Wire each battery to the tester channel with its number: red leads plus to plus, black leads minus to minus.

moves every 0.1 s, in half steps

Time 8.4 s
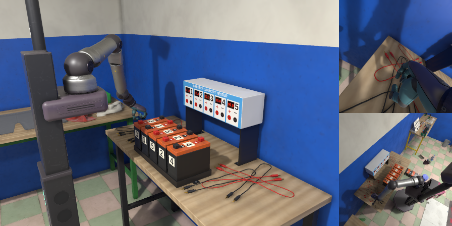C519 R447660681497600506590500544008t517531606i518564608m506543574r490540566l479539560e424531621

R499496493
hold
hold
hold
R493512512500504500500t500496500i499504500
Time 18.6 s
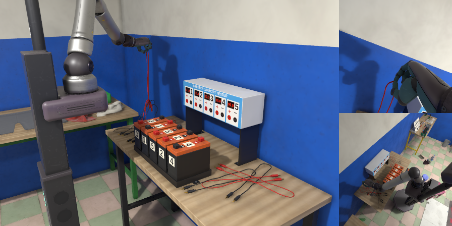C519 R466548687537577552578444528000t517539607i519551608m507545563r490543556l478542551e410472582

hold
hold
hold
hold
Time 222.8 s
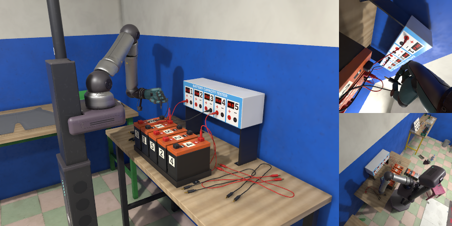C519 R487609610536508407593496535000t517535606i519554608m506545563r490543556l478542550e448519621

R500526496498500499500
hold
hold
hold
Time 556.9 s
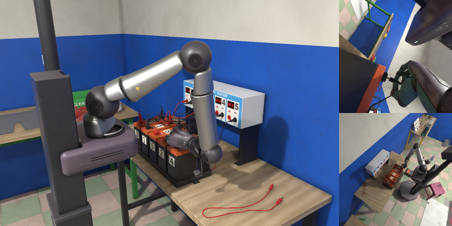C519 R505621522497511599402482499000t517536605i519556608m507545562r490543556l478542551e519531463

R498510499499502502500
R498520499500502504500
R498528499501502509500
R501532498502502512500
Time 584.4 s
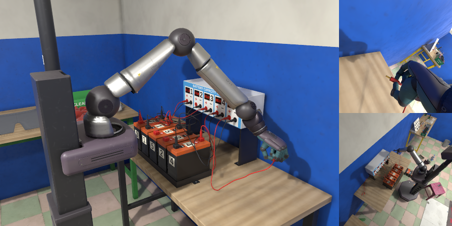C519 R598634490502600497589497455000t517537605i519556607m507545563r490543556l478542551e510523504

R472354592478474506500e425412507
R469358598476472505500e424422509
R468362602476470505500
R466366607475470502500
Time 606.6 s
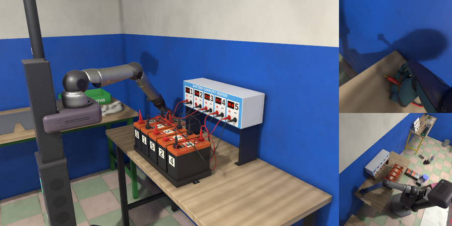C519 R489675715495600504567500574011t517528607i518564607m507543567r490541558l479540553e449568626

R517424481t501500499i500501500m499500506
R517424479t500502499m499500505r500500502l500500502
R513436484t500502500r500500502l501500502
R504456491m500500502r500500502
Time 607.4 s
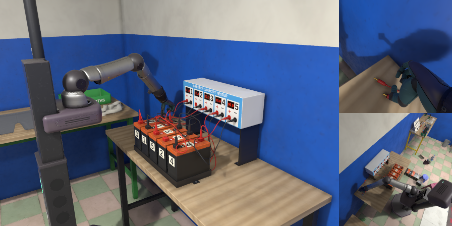C519 R492662713495600504567500574011t517529607i518566607m506543574r490540565l479539560e452556622

hold
R491518505
R483538510
R479564513
R480576511
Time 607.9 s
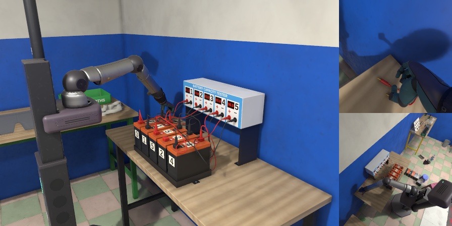C519 R490665714495600504567500574011t517529607i518566607m506543574r490540566l479539560e450560624

R485570509
R490556504
R496534500
hold
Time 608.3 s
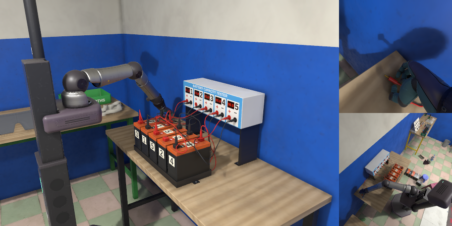C519 R488676715495600504567500574011t517529607i518566607m506543574r490540566l479539560e448568627

hold
hold
hold
Rt500505500i500496500
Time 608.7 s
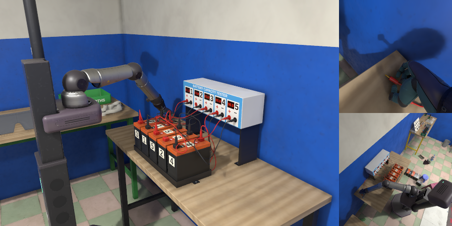C519 R488677716495600505567500574011t517528606i518566607m506543574r490540566l479539560e448569627

hold
R498500495i500496500
R498500495i500496501
Ri500496501
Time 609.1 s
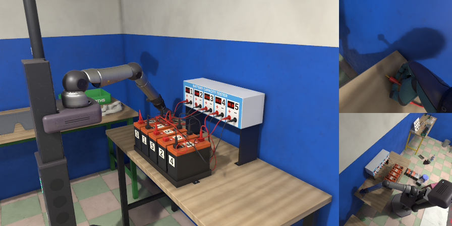C519 R488677715495600505567500574004t517533606i518562607m506543574r490540566l479539560e448569627

Rt500497500i500496500
Ri500495500
hold
Ri500496500
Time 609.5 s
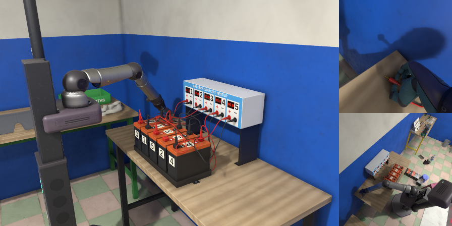C519 R488677716495600505567500574005t517530606i519556608m506543574r490540566l479539560e448569627

Ri500495500
hold
Rt501504499i501497499l500500499
Rt502515494i502490493m500500498r500500498l500500498
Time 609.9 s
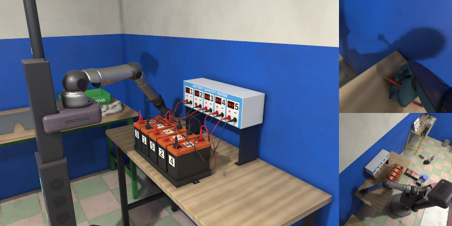C519 R488677715495600505567500574002t517531606i519554608m506543574r490540566l478539559e448569627

Rt503523488i504482486m500500497r500500497l501500497
Rt503523485i504480483m500500497
Rt503524486i504478483m500500497r500500497l501501497
R499500497t503523486m500500497r500500497
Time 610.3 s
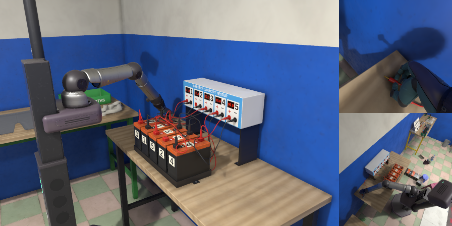C519 R488677715495600505567500574000t517535605i519554607m506543571r490540563l479540557e448569627

Rm500500497l500500498
Rm500500497r500500497l500500498
hold
Rm500500497r500501497l500501498
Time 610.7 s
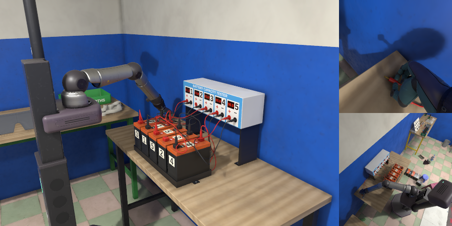C519 R488677716495600505567500574000t517535605i519554608m506543567r490540559l479540554e448569627

R500496496
R500486496
R500466496m500501498r500501498l500501498
R498438495i506476480
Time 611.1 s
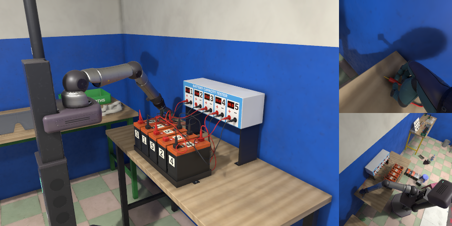C519 R488674715495600504567500574000t517535606i519555608m506544564r490541557l478541552e448567627

R493410486499504502500
R486386472497514503500m500501499r499502499
R483374452496526505500
R481370431493540506500e459352485
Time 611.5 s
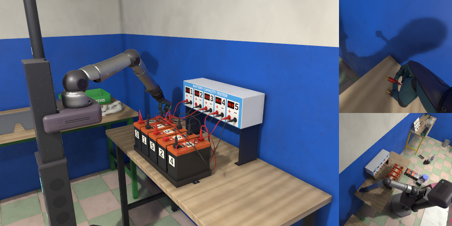C519 R487660713494600504571502570000t517535606i519555608m506545563r490543556l478542551e446551626

R488374410493550506500
R494380396492556508500
R503388386493558506500
R508396378495560507500
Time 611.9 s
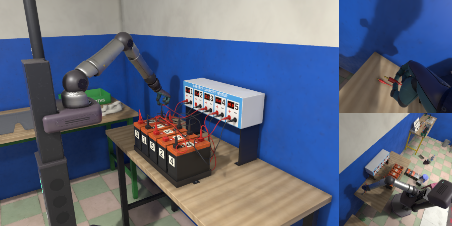C519 R486640696491600503589506545000t517535606i519555608m506545563r490543556l478542551e439529622

R515404372496560505500
R519410367497562503500
R525418363497562501500
R531424361498562499500
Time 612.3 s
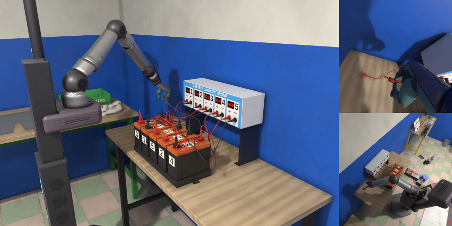C519 R489628679491599504598508518000t517535606i519555608m506545563r490543556l478542551e432513614

R534430358499562497500e472440449
R538434358498564495500e475448452
R540440359498564495500
R542446359497564492500
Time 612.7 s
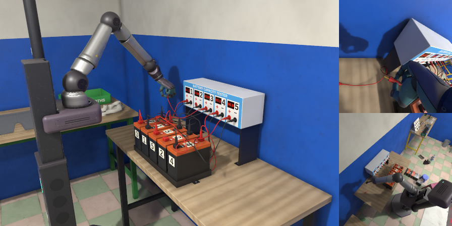C519 R496616655495600507598506480000t517535606i519555608m506545563r490543556l478542551e427504606

R545454358496564490500
R547462359494564489500
R545470363495566487500
R546478365493566486500
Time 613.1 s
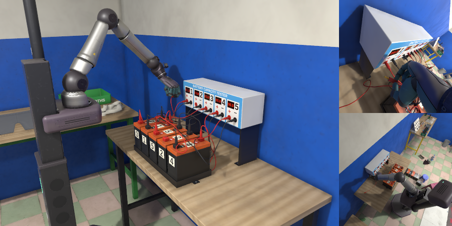C519 R504611634503600505585500448000t517535606i519555608m506545563r490543556l478542551e425501603

R546490370489568485500e517514507
R545502378487568484500
R543518392487564486500
R537534413488558488500t504522486i506476479
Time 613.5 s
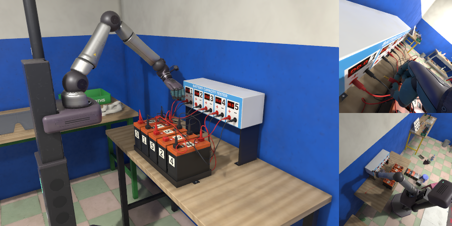C519 R512611616512599496561490422000t517535606i519555608m506545563r490543556l478542551e427503605

R535544439489544491500
R530550465492526492500
R524544484493512495500
R516530494
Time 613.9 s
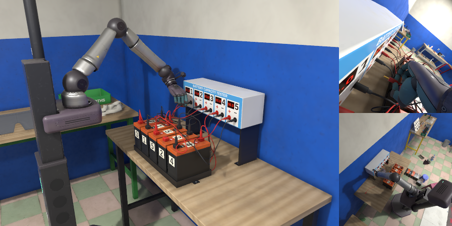C519 R516618610514598490548484414000t517535606i519554608m506545563r490543556l478542551e434511610

R510516498
hold
hold
hold
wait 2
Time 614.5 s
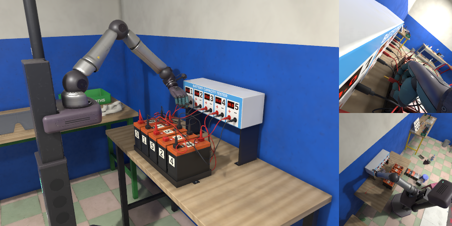C519 R517620610514598489548483414000t517535606i519554608m506545563r490543556l478542551e435514612

R514496508503502499500
R530494517503504499500
R541494526
R545496528501504498500
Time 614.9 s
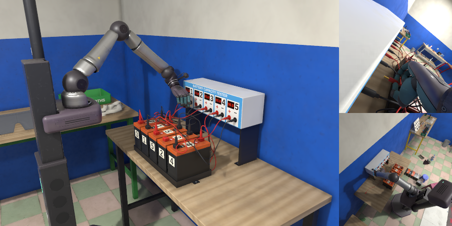C519 R521619612515598490547484413000t517535606i519554608m506545563r490543556l478542551e437516612

R538498523501504498500
R531498515
R520498509
Rt504521487
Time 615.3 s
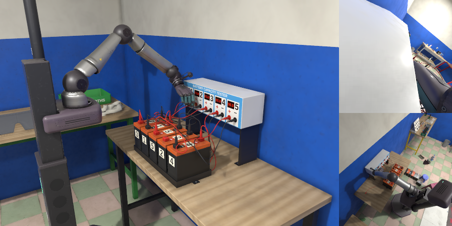C519 R526619616515598490545484412000t517535606i519554608m506545563r490543556l478542551e440520613

hold
hold
hold
R506498502500502500500
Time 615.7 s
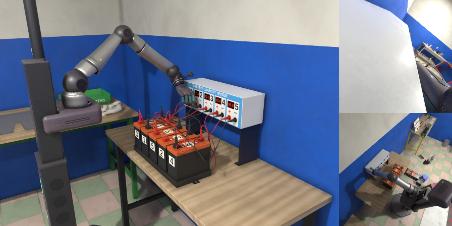C519 R527619616515598490545484412000t517535606i519554608m506545563r490543556l478542551e440520613

R514498508500504500500
R521498513502508501500
R527498518502512501500
R527500518502512501500
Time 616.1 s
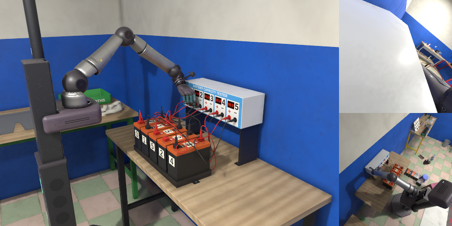C519 R529619617514598489542484411000t516535606i519555608m506545563r490543556l478542551e442523614

R527498518503510499500
Rt506522485i506477481
hold
hold
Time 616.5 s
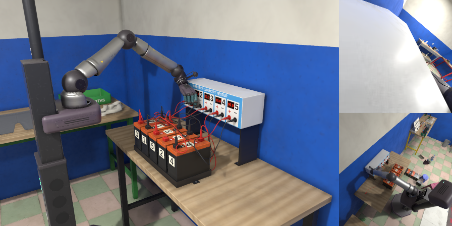C519 R531619618514598489537484409000t514536605i519555608m506545563r490543556l478542551e444526614

hold
hold
R506498502t504512494i503487492
R499498497502500501500t500499500i500499500
R497492497t500498500i500501500
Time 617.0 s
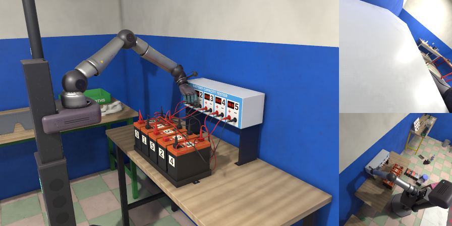C519 R531619618514598489537485409000t514536605i519555609m506545563r490543556l478542551e444525614

R494486498t501496500i500503499
R490472498t501494502i499506499m500499503r500499502l500499501
R484460497t503495501i499506499m500499506r501496503l501497503e488472488
R480456496t503497501i499504500r500499505l500499504e486470487
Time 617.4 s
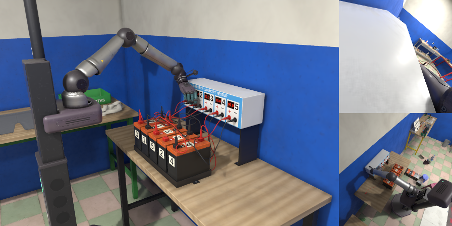C519 R530616619514599490537485408008t515530607i518562608m506544565r490541557l478541552e443523614

R481460494t503501500i500501500m500500506r500499504l500499503e486472487
R486472492t501502500i500499500m500500506r500501505l500501504
Rm500500502r500499505l501499504
Rm500500502l501499504
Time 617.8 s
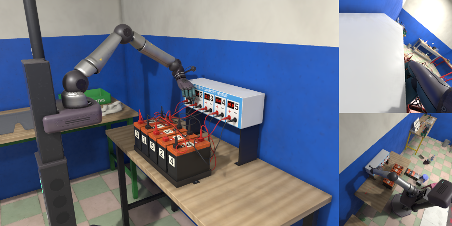C519 R527611618514599490537485408007t517531607i518563608m506544572r490541563l478540557e441519612

R499498497m500500502r500500502
Rm500500502r500500501
hold
Rm500500501
hold
R496494498500496500500t501497500i500503500
R490484502500492500500
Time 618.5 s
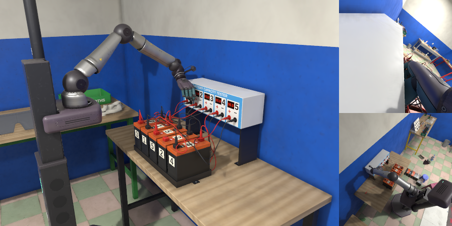C519 R527611618514599490538485409009t517530607i518564608m506544574r490540566l479539559e440519612

R476474511501480498500t500497500
R459470524501468498500
R438474543501456498500
R421480564503446499500
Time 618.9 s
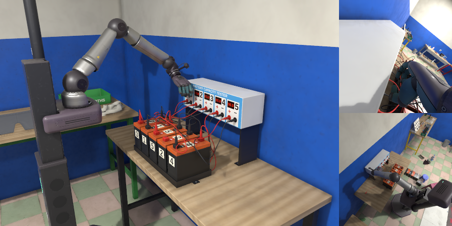C519 R521607623516598493553485416011t517528607i518565608m506544574r490540566l479539559e434512610

R414492581504438500500
R411502593506434502500
R418516602506432502500e450468494
R424526609505432504500
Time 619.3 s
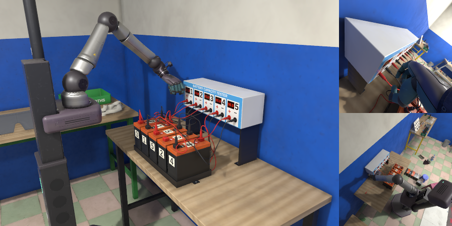C519 R508607638517599501578487439012t517528607i518565608m506544574r490540566l479539559e423504609

R433538613506432507500
R440548616506432507500
R448558617503434508500
R455566616503434508500
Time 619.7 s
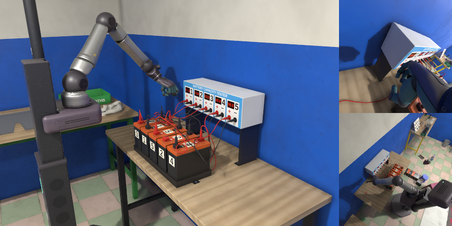C519 R499615656511599508595491471012t517528607i518565608m506544574r490540566l479539559e420504612

R462574614501434509500
R470582613501434509500
R476592609499436508500e540564543
R479600606499438508500
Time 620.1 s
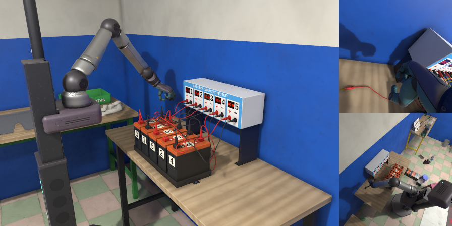C519 R493628674503600509600496506012t517528607i518565608m506544574r490540566l479539559e424512618

R483608601498438506500
R487616597498440504500
R490618585498442504500
R494616571497446501500
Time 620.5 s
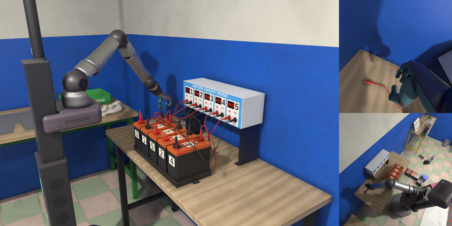C519 R491646689498600507593499537012t517528607i518565608m506544574r490540566l479539559e431526625

R496604555499454502500
R497586538500462500500
R500562522500474500500
R501538509
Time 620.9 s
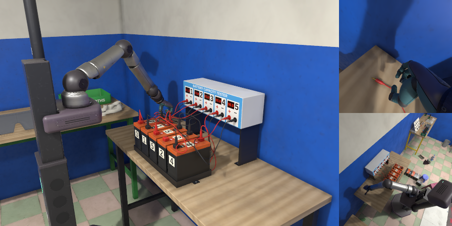C519 R490659696496600506584500555012t517528607i518565608m506544574r490540566l479539559e436539629

hold
R500506500
hold
hold
hold
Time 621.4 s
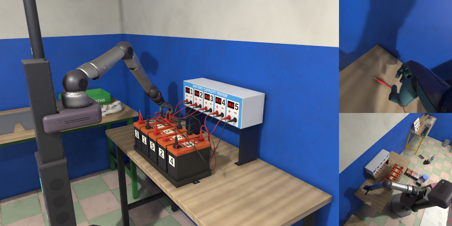C519 R490661696496600506583500556012t517528607i518565608m506544574r490540566l479539559e437541630

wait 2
R492518508
R488538519e499542517
R482562527500498500500e499564523
R484574528e495576526
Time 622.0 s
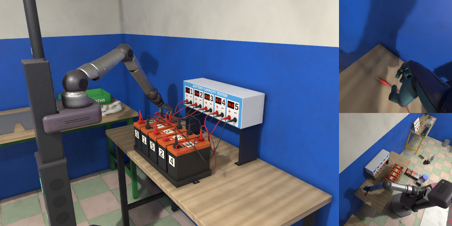C519 R489666699496600506583500556012t517528607i518565608m506544574r490540566l479539559e437546632

R487570521e494572524
R491556511e491558520
R496534505e492538514
Re497522507
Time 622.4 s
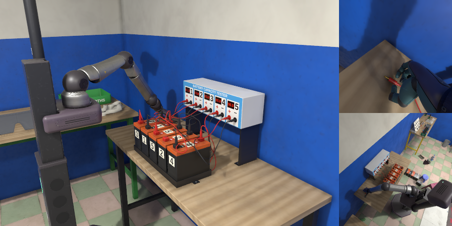C519 R487675701496600506582500557012t517528607i518565608m506544574r490540566l479539559e436555635

hold
hold
hold
Rt500505500i500495500
hold
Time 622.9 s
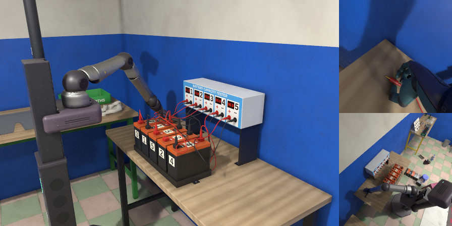C519 R487676702496600506582500557010t517529607i518564608m506544574r490540566l479539559e435556636

Ri500495500
Ri501495500
Rt500501500i501495500
Rt501502500i501495500
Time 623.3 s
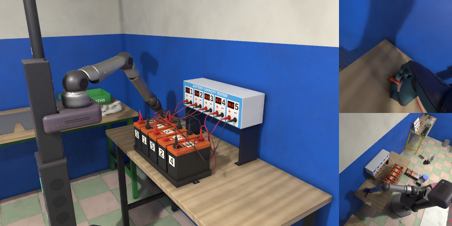C519 R487676702496600506582500557003t517533607i519558608m506544574r490540566l479539559e435556636

Rt500499499i500499499
R499500497t501508495i501491494m500500498r500500499l500500499
Rt502518489i503484488m500500497r500500497l501500497
R499500497t503524485i505479484m500500497
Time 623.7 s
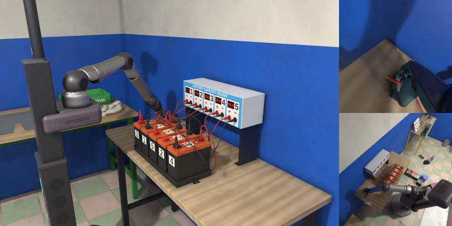C519 R487677702496600506582500557001t518534605i519556607m506544573r490540565l479539559e435556636

R499500497t503522486i505480485m500500497r500500497l501501497
R499502497t503522486i505478484m500500497r500500497l501500497
R499502497m500500497l500500498
R499504497m500500497r500500497l500500498
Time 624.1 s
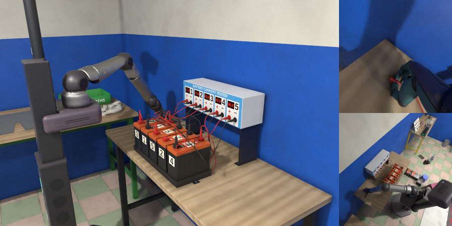C519 R487677702496600506582500557000t518536605i519556607m507544569r490540561l479539555e435556636

Rm500500497l500500498
Rm500500497r500501497l500501498
R498502495
Rm500500497l500501499
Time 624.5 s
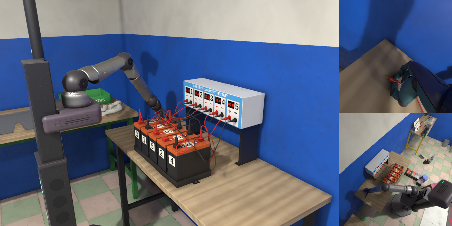C519 R487677702496600506582500557000t518536605i519556607m507544566r490541558l479540552e435557636

Rr499501499l500501499
hold
Rm500501499r500501499l500501499
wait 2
R497492497r500501499
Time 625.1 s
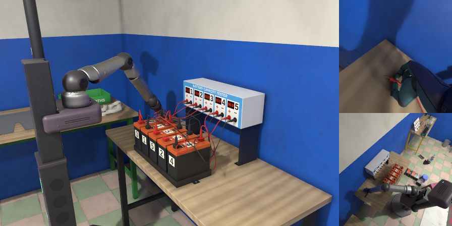C519 R487677702496600506582500557000t518536605i519556607m507545563r490542557l478541551e435556636

R498476495
R500446496
R502414494
R505378489501500498500
